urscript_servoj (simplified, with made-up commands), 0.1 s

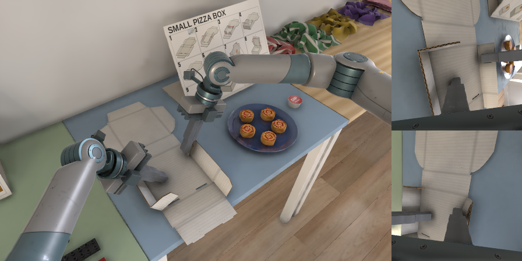R joints 84 20 -83 80 94 -73 62, 690 24 776, 3 39 -92, -5 -92 -39, 0. L joints 74 43 -77 88 111 -66 34, 653 130 756, -4 -65 -76, -5 -75 65, 0. Torso joints 518. Base. Camera 219 349 1421, 56 -43 -71, -60 -80 1
right: servoj([1.4690, 0.3423, -1.4451, 1.3985, 1.6349, -1.2776, 1.0856])
right: rq_move(255)
left: servoj([1.3002, 0.7510, -1.3467, 1.5421, 1.9438, -1.1547, 0.5864])
left: rq_move(255)
set_torso([0.518])
set_base([0.000, 0.000, 0.0000])

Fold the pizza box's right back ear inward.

right: servoj([1.4629, 0.3642, -1.4447, 1.4530, 1.6309, -1.2778, 1.1174])
left: servoj([1.2925, 0.7438, -1.3568, 1.5388, 1.9321, -1.1501, 0.5895])
left: rq_move(254)
